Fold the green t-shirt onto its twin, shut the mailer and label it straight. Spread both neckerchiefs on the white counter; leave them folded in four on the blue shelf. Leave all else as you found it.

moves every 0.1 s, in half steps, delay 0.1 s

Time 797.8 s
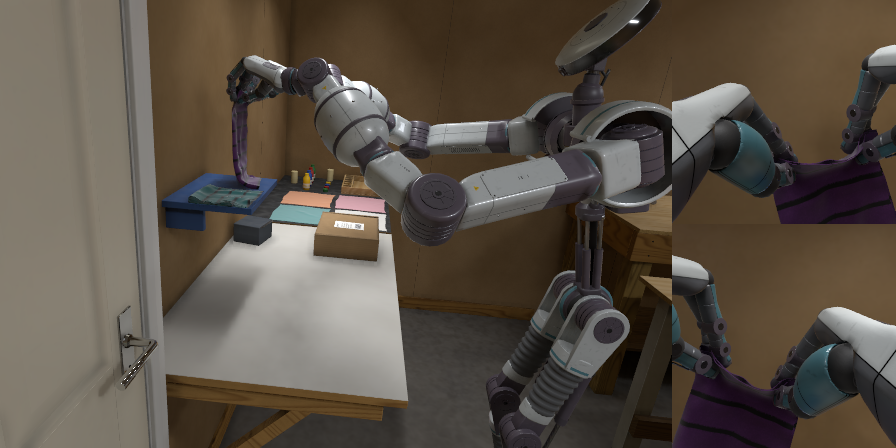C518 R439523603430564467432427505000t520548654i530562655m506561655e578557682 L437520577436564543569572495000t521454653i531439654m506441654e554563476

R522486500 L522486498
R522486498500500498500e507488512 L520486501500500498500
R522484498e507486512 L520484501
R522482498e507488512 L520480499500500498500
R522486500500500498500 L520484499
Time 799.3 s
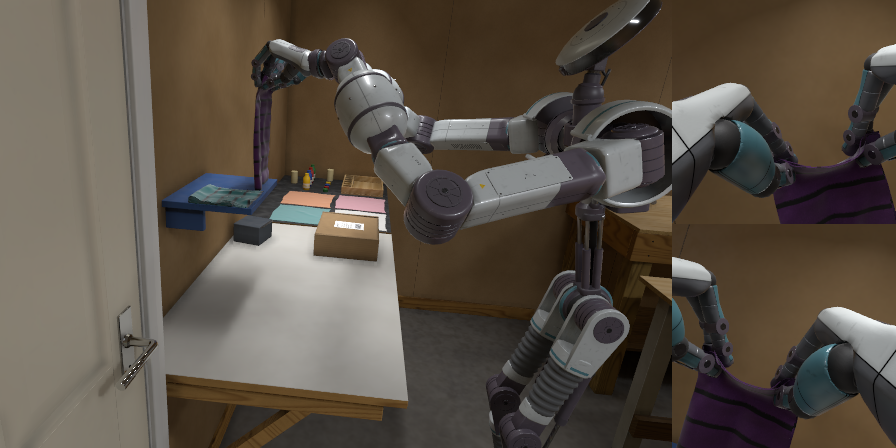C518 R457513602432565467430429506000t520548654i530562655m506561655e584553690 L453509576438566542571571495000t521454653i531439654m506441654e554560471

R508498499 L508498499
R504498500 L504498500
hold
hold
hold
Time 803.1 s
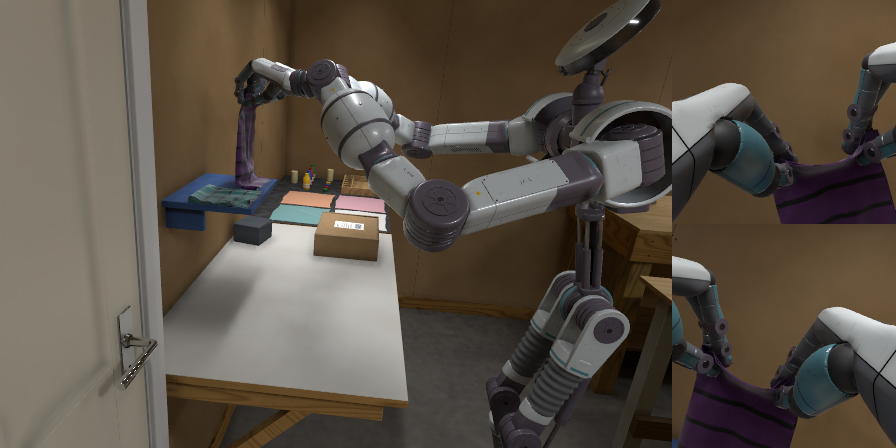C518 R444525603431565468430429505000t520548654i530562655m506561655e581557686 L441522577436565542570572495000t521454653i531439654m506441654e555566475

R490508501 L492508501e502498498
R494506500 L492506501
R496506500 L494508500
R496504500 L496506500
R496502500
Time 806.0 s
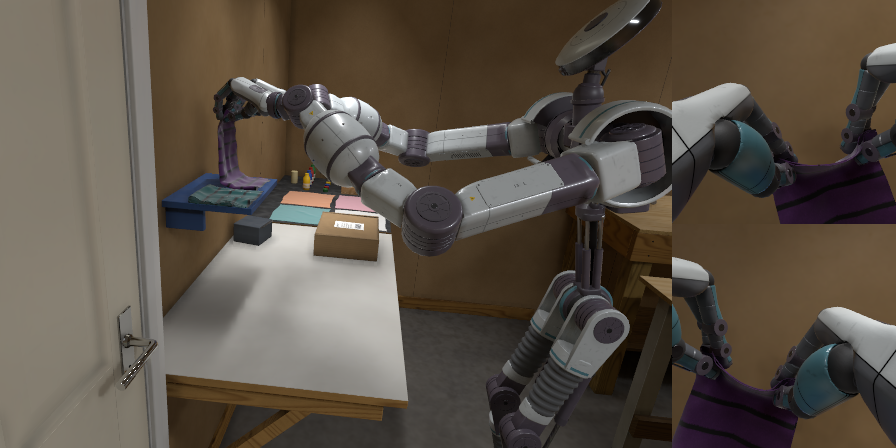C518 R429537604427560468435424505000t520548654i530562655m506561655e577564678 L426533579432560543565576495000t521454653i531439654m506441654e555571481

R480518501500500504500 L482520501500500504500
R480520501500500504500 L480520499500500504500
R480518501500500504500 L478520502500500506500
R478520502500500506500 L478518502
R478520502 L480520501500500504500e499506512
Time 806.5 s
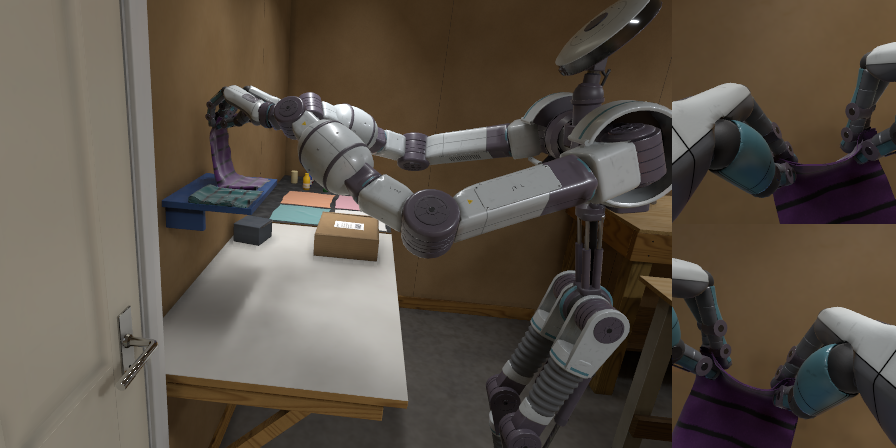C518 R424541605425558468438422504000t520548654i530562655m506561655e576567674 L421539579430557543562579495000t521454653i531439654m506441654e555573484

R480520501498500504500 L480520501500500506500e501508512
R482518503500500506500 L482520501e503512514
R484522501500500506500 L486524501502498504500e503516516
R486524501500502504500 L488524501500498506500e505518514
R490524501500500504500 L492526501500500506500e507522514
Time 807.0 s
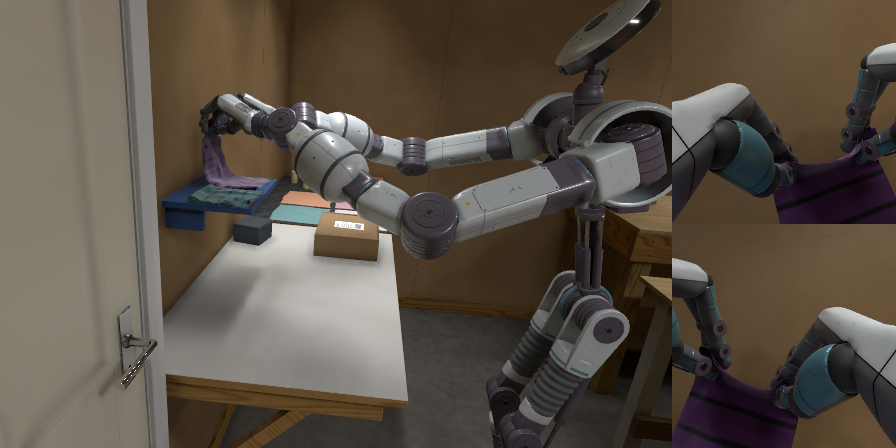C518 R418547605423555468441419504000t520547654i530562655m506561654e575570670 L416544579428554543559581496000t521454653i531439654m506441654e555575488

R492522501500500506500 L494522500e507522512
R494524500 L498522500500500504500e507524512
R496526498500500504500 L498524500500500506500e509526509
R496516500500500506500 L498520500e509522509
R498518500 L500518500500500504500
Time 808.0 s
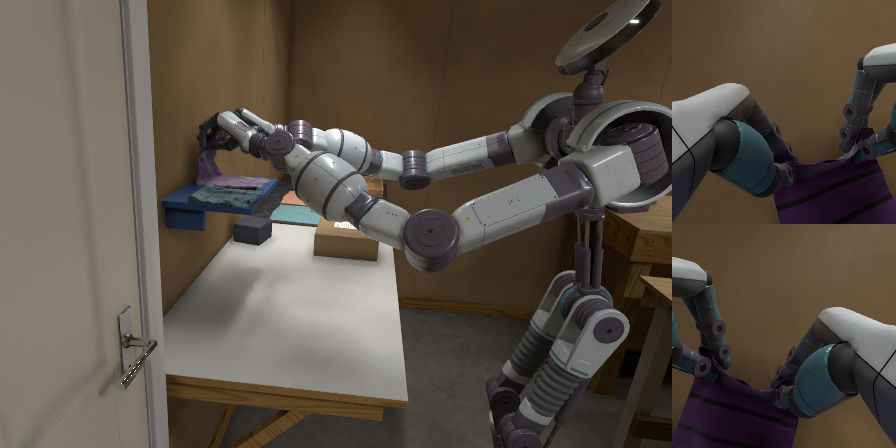C518 R416556605419550468447415504000t520547654i530562655m506561654e576581664 L415553579424549543553585496000t521454653i531439654m506441654e559585492

hold
hold
hold
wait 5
R504500500 L502500500
R508500499 L508500499
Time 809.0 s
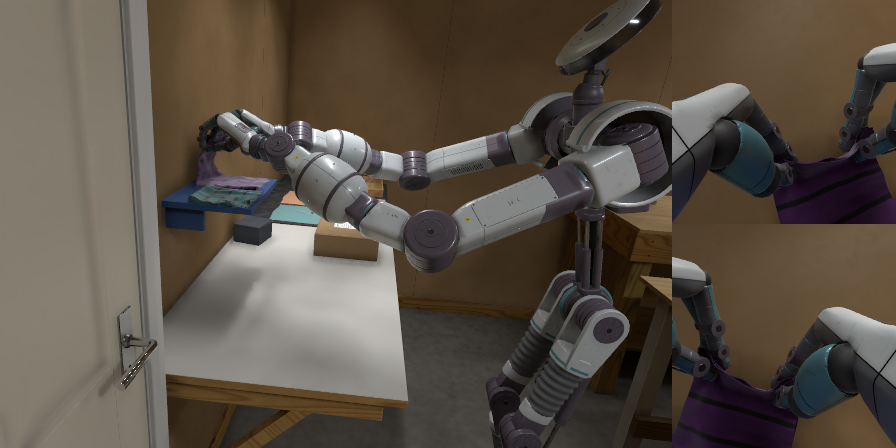C518 R416557605419550468447415504000t520547654i530562655m506561654e576582664 L415554579424549543553585496000t521454653i531439654m506441654e559586492

R512500499 L512500499
R514502499498500502500 L514500499
R516502499 L518500499
R518504499500500500500 L520504499
R520502501 L524504498
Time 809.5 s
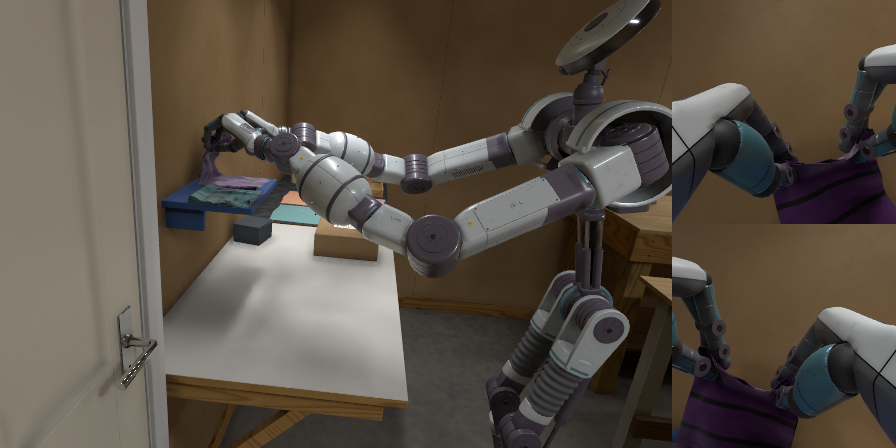C518 R420557605419549468447415504000t520547654i530562655m506561654e578585664 L419554579424549543553585496000t521454653i531439654m506441654e560588491

R524504498 L526504498
R526508498 L526506498
R526504498 L526508498
R524508498 L526508498
R522508498 L526510498
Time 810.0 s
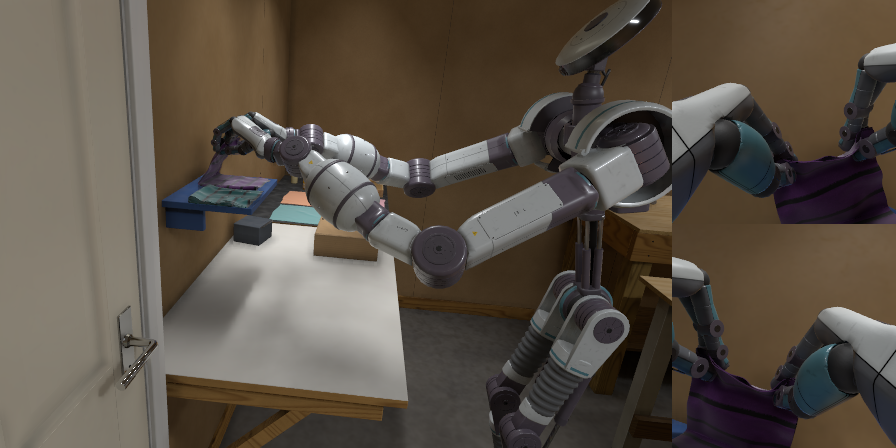C518 R426558605419549468447415504000t520547654i530562655m506561654e582589667 L425556579424549543553585496000t521454653i531439654m506441654e563593488

R522508498e515512511 L526510498
R524512498e515512513 L524512498
R524512498 L524514498500498498500
R522514498500500498500 L524518498
R520516499 L524514498e513514485
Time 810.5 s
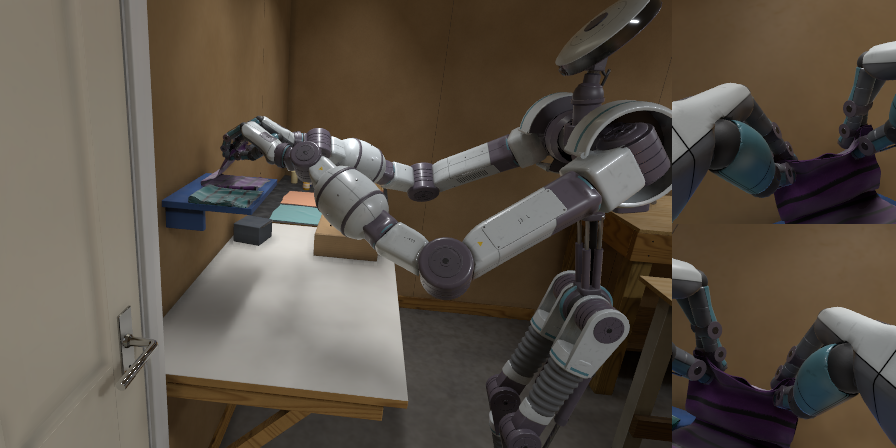C518 R432561604419549468447415504000t520547654i530562655m506561654e586593670 L432559578424550543553584496000t521454653i531439654m506441654e567599485

R520516499 L522516498e513512483
R520518497 L522518498500500498500e513516489
R520518497500500498500 L522520498
R520514499 L522518498500502498500
R520514501500500498500 L520518499
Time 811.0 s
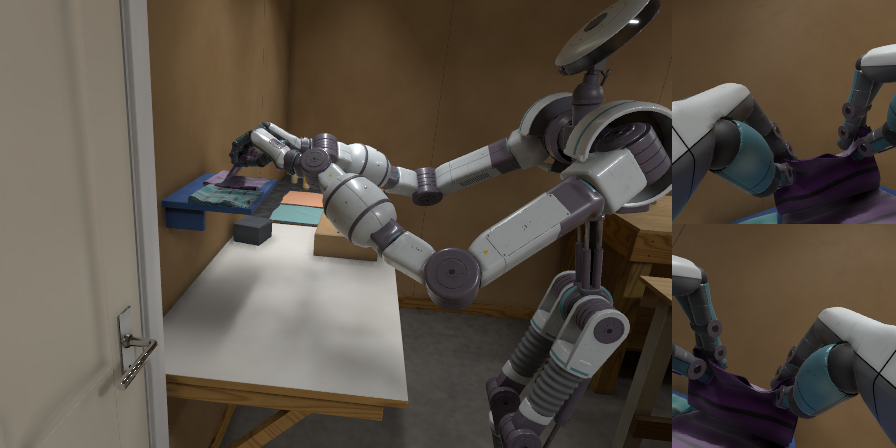C518 R438565604419550468446416504000t520547654i530562655m506561654e590597671 L438564578425550543554584496000t521454653i531439654m506441654e571603482

R518518499 L520516499500500498500
R516518499500500498500 L518520499500500496500
R516516499500500496500 L516520499500500496500
R514516499 L514516499
R510514499 L512514499500500498500
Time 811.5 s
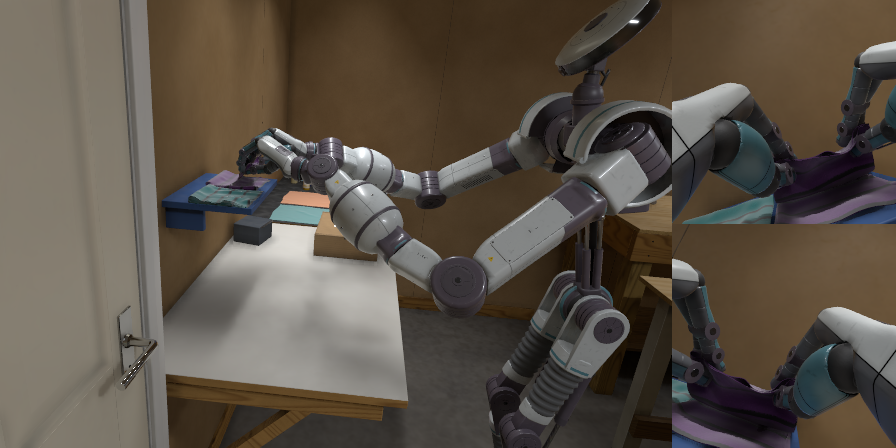C518 R442569603421552468444417504000t520547654i530562655m506561654e594601673 L443569577426552543556583496000t521454653i531439654m506441654e574607480

R508512499 L510512499
R506506500500500498500 L508510499
R506508500 L506508500
L502504500
hold
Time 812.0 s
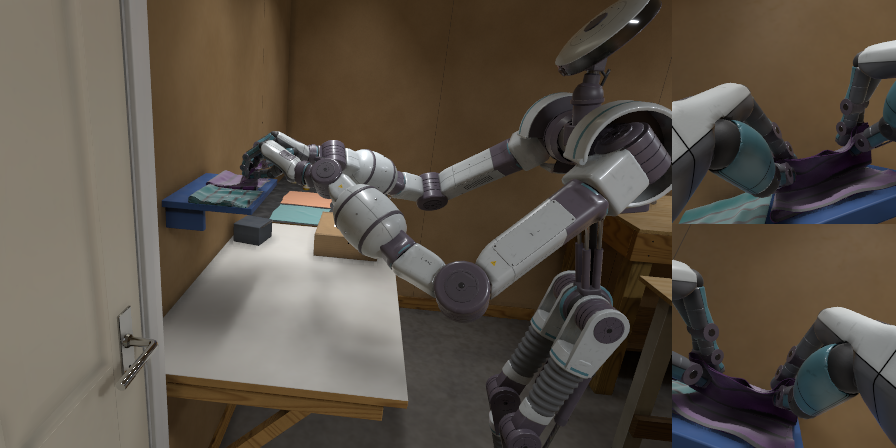C518 R445572603421553468443418504000t520547654i530562655m506561654e596602674 L445571577427553543557582496000t521454653i531439654m506441654e577609479

hold
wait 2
R502502500 L502504500500500498500
R504506500500500498500 L506506500500500496500
R506508500500500496500 L508508497500500496500
R508508497500500496500 L508508497500500496500
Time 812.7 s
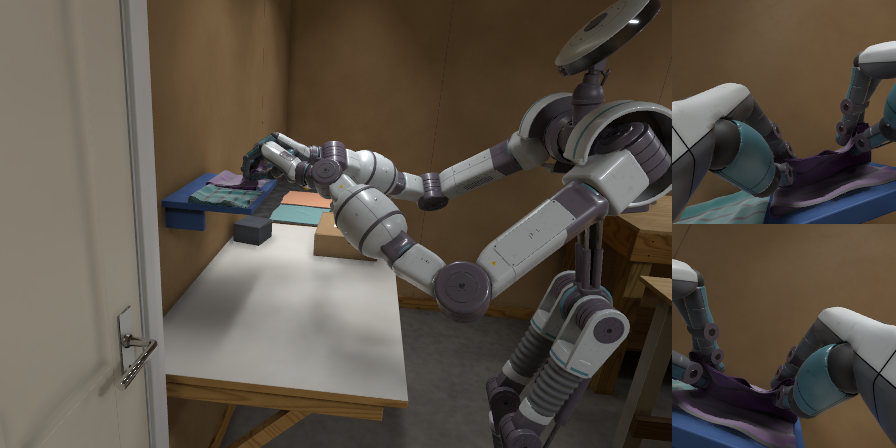C518 R445573603422554468442418505000t520547654i530562655m506561654e597602674 L446572577428554543558581496000t521454653i531439654m506441654e577609479

R508506497500498496500 L508508499500500496500
R506506500500498496500 L506506500500500496500
hold
hold
hold
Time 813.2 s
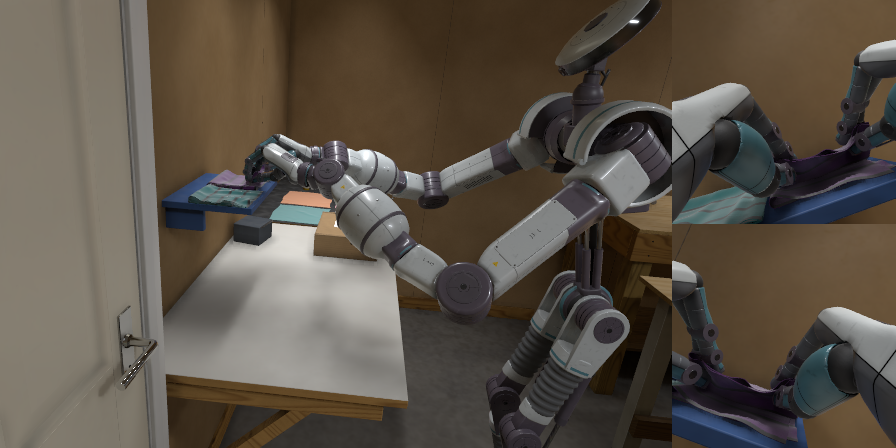C518 R447574603423556467440420504000t520547654i530562655m506561654e597601676 L447574577429556543560580496000t521454653i531439654m506441654e577609477

L500500500
Rt505531487i498479491 Lt504470488
Rt504519492i499490495m500499497 Lt503481492i498507496m500499498
R502498500t502498498i500510500m500515500 L502498500t501502498i499489500m500488499
R502494500t501481500i500522501m500523502 L502494500t501517500i499475500m500474501
R504492500t502478501i499525499m501518500 L502492500t501521501i500476500
R504492500t500482501m500514500 L502492500i500483500m500484501
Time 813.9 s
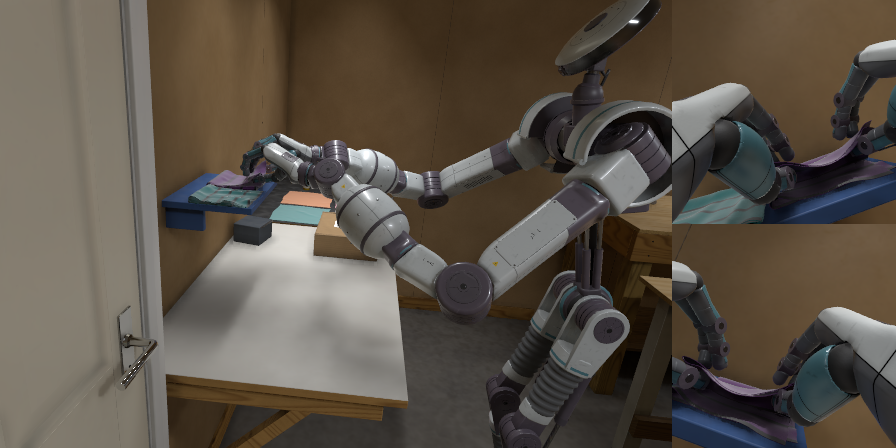C518 R447574603424556467440420504019t521538653i530577655m505579655e597601676 L448573577429556543560580496019t522462652i530422655m506422654e577609477

R504494500500502500500t500494500i500507499 L504494500t500506500m500493500
R502492500 L504492500i500499500
R502492498 L502492498
R502492500i500499500 L502492498
R504494500 L502494500
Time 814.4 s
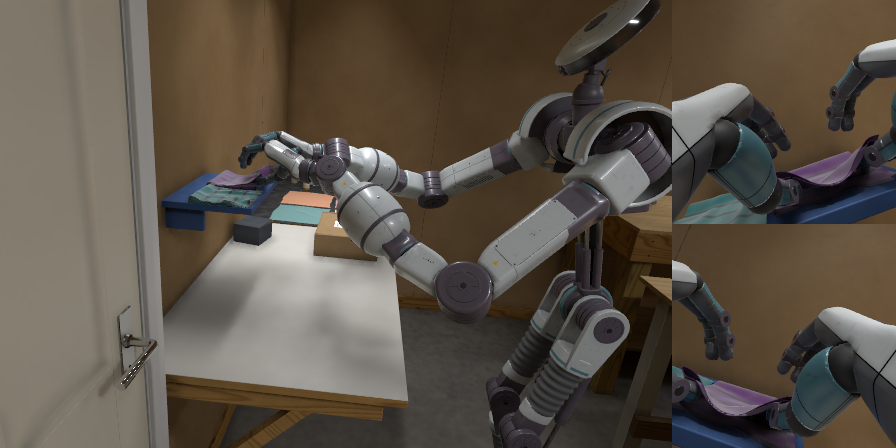C518 R448572603423556468440420505041t521527653i530589654m505588655e597601676 L448571577429556543560580496040t522473653i530412654m506412654e577608477

R504494500 L502496500
L502496500
R500498500 L502498500
hold
hold
R504500502 L504500498
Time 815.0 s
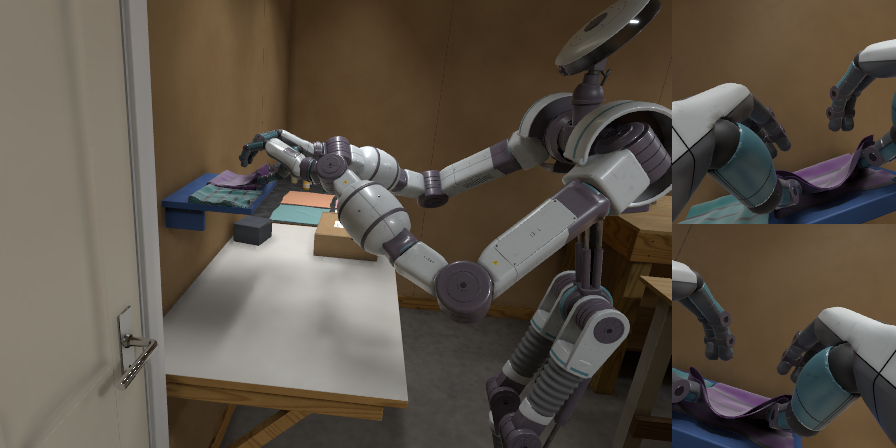C518 R448571603423556468440420505040t521527653i530588654m505588655e597601677 L449570577429556543560580496040t522473653i530412654m506412654e577608477

R510500503 L510502497
R516502503 L514502495e507504489
R520504503 L518502493e509504487
R526502504 L521502490e513506485
R528502504 L525502490e515508483
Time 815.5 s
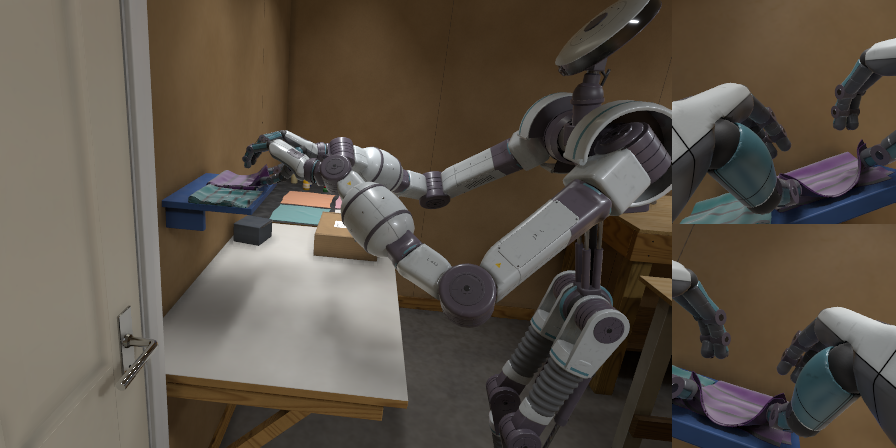C518 R452571604423556468440420505040t521527653i530588654m505588655e599602678 L452571575429556543560580496040t522473653i530412654m506412654e578609475

R533502506 L529500488e515510481
R535500507e522500524 L529498488e515508481
R535494507 L529496488e515506481
R535492507 L531492488e515504481
R535498509 L531496488e514504479
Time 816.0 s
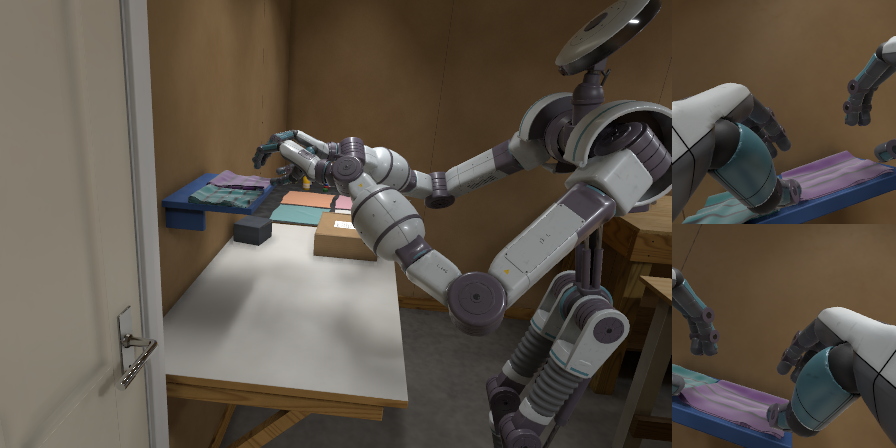C518 R460570605423555468440420505040t521527653i530588654m505588655e605603683 L460570572429556543560580496040t522473653i530412654m506412654e582611470

R533494510502500498500 L529494486500498498500e510500477
R531488510502500496500 L527490486500498496500e504494478
R531490510502500494500 L527490486498500494500e502490478
R531492510499502492500 L527492486497500492500e502490476
R531486510499502492500 L527486486497498492500e500486478
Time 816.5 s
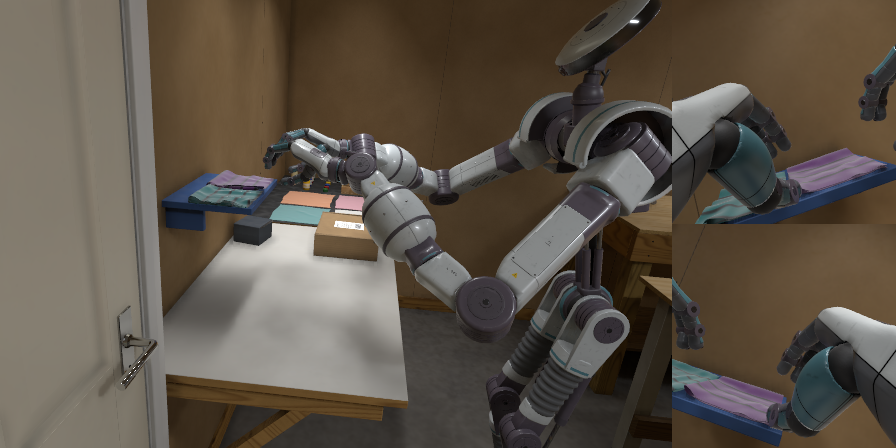C518 R469569608425558469438422504040t521527653i530588654m505588655e610601689 L467568569430559542563578495040t522472653i530412654m506411654e585611464

R531488510501500490500 L527486486499498492500e500486478
R531486512501500492500 L525486484499498492500
R527486514501502492500 L523486484497500492500
R525486512501502492500 L521486486498500494500
R521484508502500494500 L517486487498498494500
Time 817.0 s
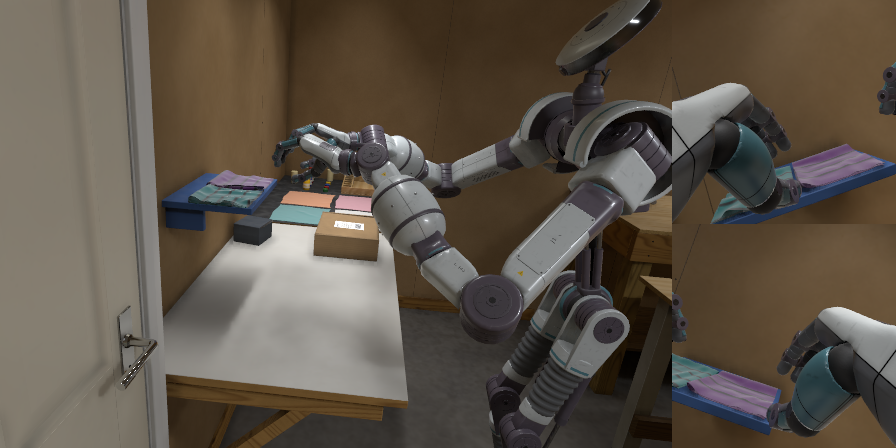C518 R477566611429564471432426505040t521527653i530588654m505588655e614596696 L474565565434563540568574495040t522472653i530412654m506411654e585608458

R519490509502500494500 L515492489
R515492507 L512492493500500496500
R510492505500500496500 L510494495500500496500
L506496496
R500498502 L502498498
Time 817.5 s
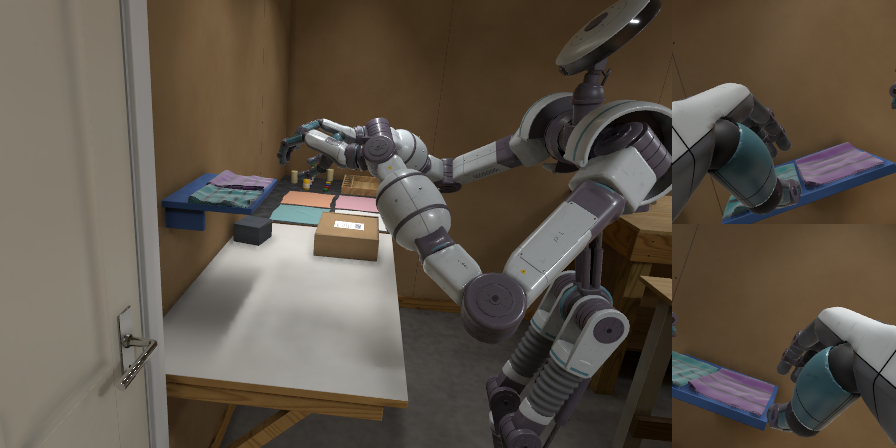C518 R481563613431567471429429505040t521527653i530588654m505588655e615592700 L478563562436566539570571495040t522472653i530412654m506411654e585605456

hold
hold
hold
hold
R510502499t500496500i500504500m500504500 L508502493t500504500i500496500m500496500
R520506501502502500500t500493500i500507501m500507500 L515506487498500500500t500507500i500492500m500493500
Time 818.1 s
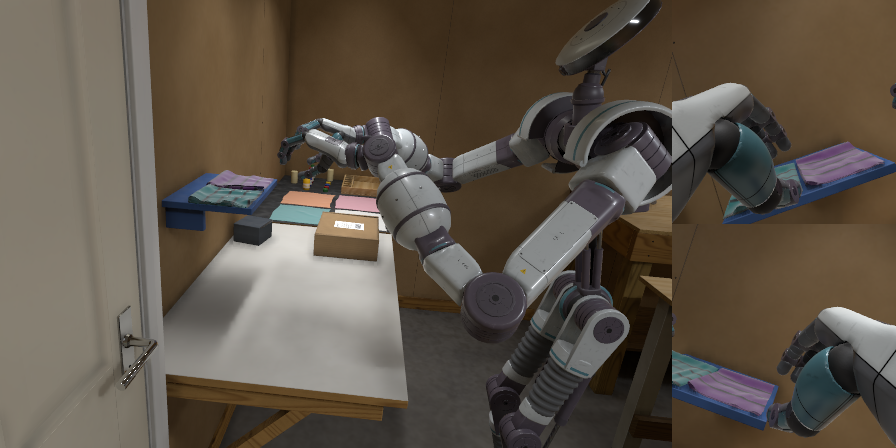C518 R481563613431567471429429505041t521527653i530588654m505588655e615591700 L478563562436566539570571495040t522473653i530412654m506411654e585605456

R530510500t500490500i500510500m500510500 L524510478498498498500t500510500i500490500m500490500
R536512499502502498500t500489500i500511500m500511500 L532510474498498498500t500511500i500489500m500489500
R544518501504504496500t500489500i500511500m500511500 L540514467496498498500t500511500i500489500m500489500
R550520500t500489500i500511500m500511500e531502518 L543518463496496498500t500511500i500489500m500489500e533500457
R556528500504504498500t500489500i500511500m500511500e538504519 L549524458496496496500t500511500i500489500m500489500
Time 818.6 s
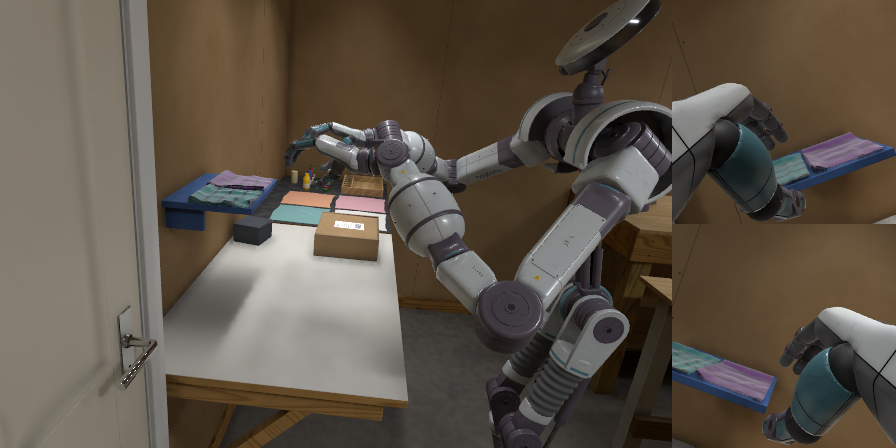C518 R491566613432568474428430505072t521512653i530604655m505604655e620593702 L486566555436568536571570495072t521488653i530395655m505395654e590606449

R560530500506504496500t500489500i500511500m500511500 L553528456496496496500t500512500i500490500m500489500
R562534499506504496500t500489500i500510500m500510500 L555532456494496496500t500512500i500490500m500490500
R560536498506504496500t500489500i500510500m500510500 L553534458494496496500t500511500i500490500m500490500
R556538498504506496500t500489499i500509500m500511499 L551538458494496496500t500510500i500491500m500490500
R552538496504506496500t500490499i500509499m501511500 L549540460496496496500t500509499m500490500
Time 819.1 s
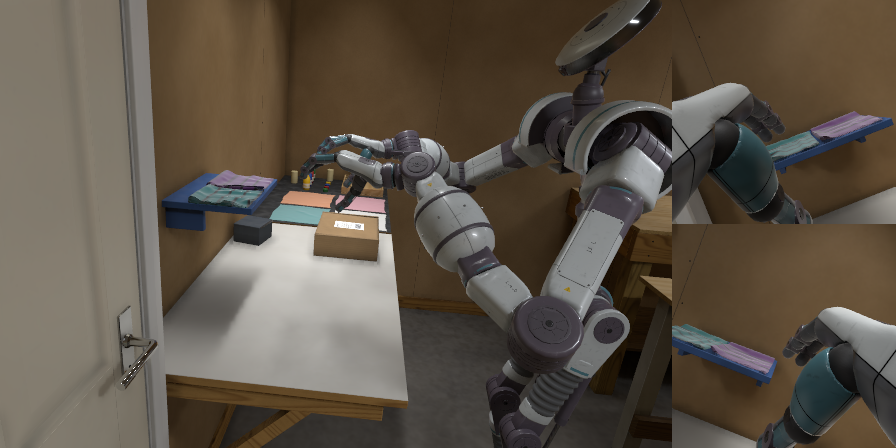C518 R506575613433571479427432505107t521494653i530622655m505621655e631595707 L500574544436571531573568494108t521506653i530378655m505378655e603607437

R550544496506504494500i500506499e533506510 L547542462496496494500i500494499e553496456
R550546494506504494500m500503500e533502510 L547542464494496494500e551492458
R548546494504504494500 L546546465494496494500e553492460
R548550496504504494500 L546550467496496494500e555494462
R546554497506502494500 L546554467496496494500
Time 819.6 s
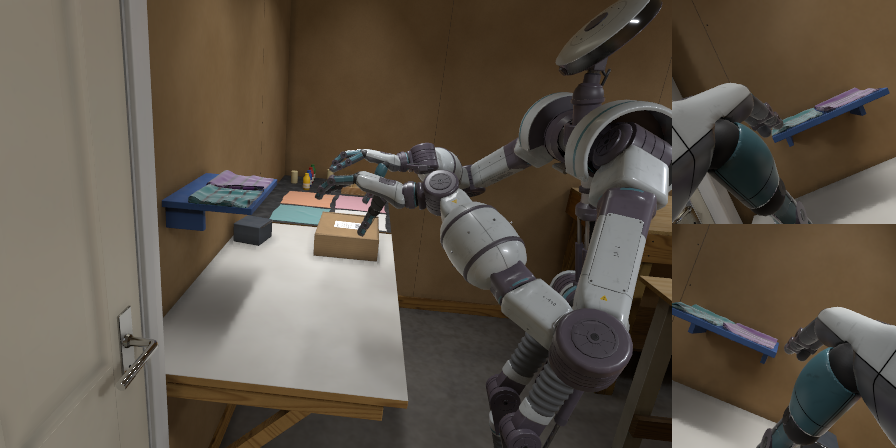C518 R520586612435575484424435506119t521487652i530628654m506630655e640597709 L513586534438574526576565494119t521513652i530370654m505370655e617607426

R546552495506502494500 L544552467494496494500
R544556495504504494500 L544556469494496494500
R542558495504504496500 L542560471496496494500
R540562497506504496500 L540564471496496494500e558492474
R538562497506504494500 L538564473494496496500e554490476
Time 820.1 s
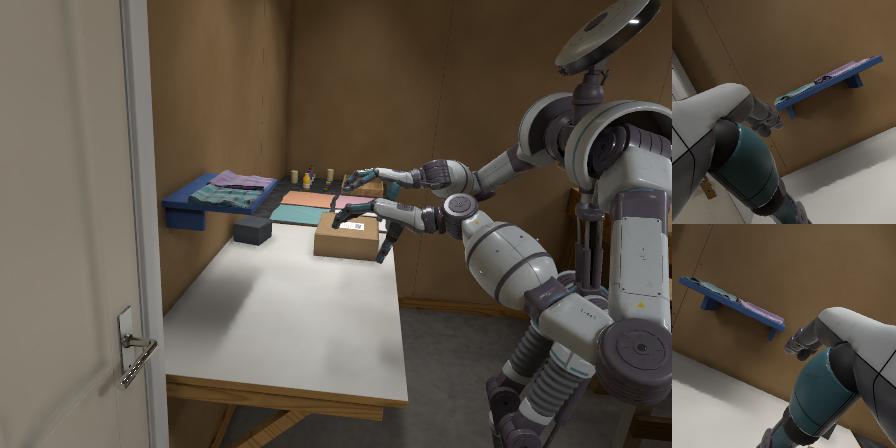C518 R532601612438578489421438506119t521487652i530628654m506630655e651602709 L524600525441578521579561494119t521513652i530370654m505370655e633606417

R532558496504504494500 L534562475494496496500
R528554496504502496500e526512496 L531558480496498494500
R522546498504502496500e522508498 L525548484498498496500
R518540499e518508497 L521542486498498496500
R514534497502502496500e514510495 L515534491498498498500
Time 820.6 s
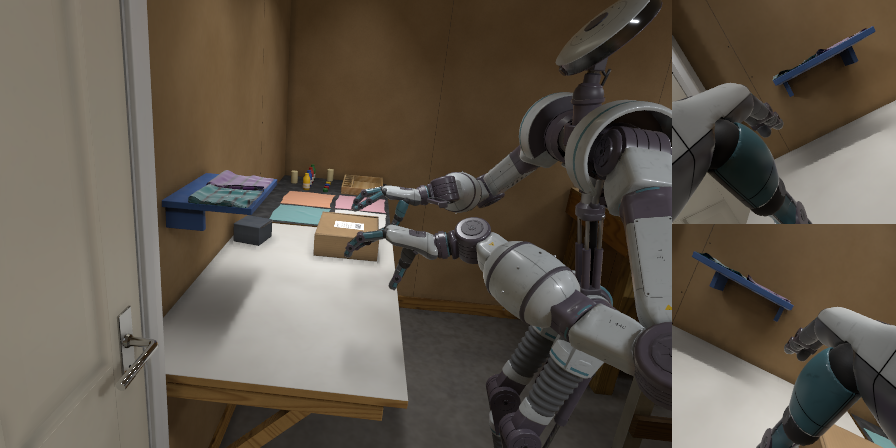C518 R539615611441580493419441506119t521487652i530628654m506630655e659605708 L533615520443580516581559494119t521513652i530370654m505370655e646604412

R512526499e510508495 L512526493498498498500
R506512500e506504498 L506512498
Re502502500
hold
hold
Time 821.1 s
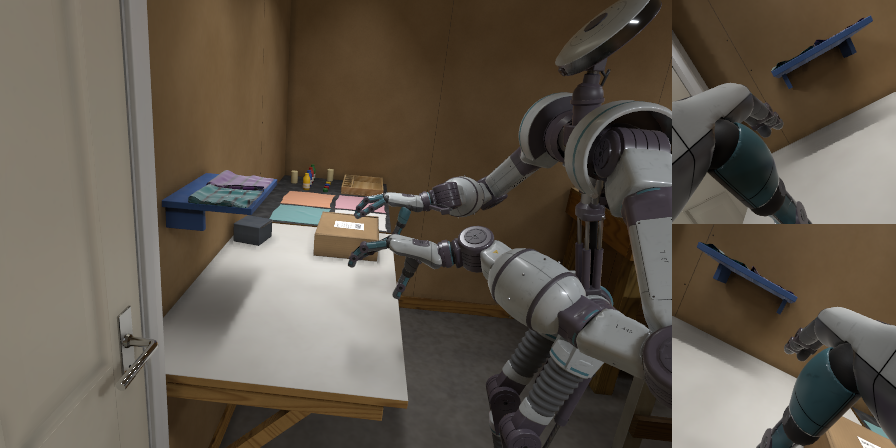C518 R542620611442581494418442506119t521487652i530628654m506630655e661607707 L535620518443581515581558494119t521513652i530370654m505370655e650604412

hold
hold
hold
hold
hold
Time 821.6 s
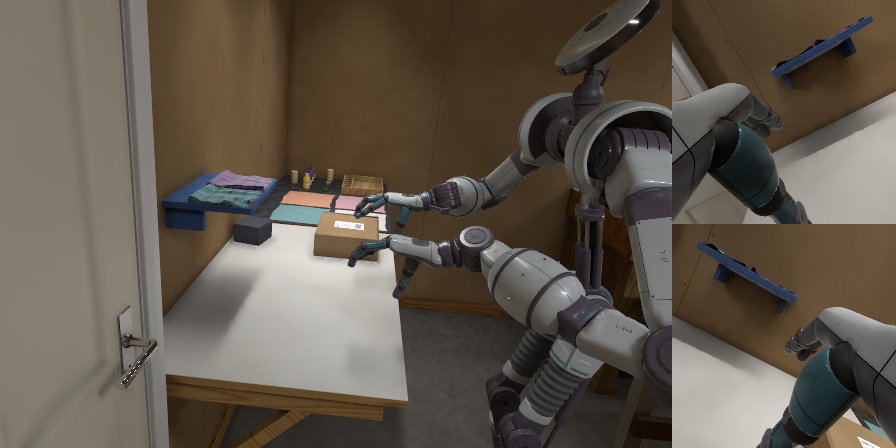C518 R542620611442581494418442506119t521487652i530628654m506630655e661607707 L535620518444581515581558494119t521513652i530370654m505370655e650604412

hold
hold
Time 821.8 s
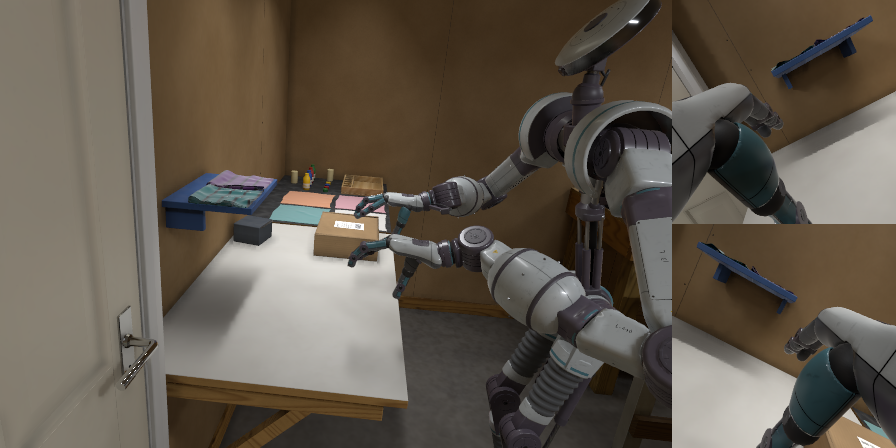C518 R542620611442581494418442506119t521487652i530628654m506630655e661607707 L535620518444581515581558494119t521513652i530370654m505370655e650604412

hold
hold
hold
hold
hold
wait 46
done
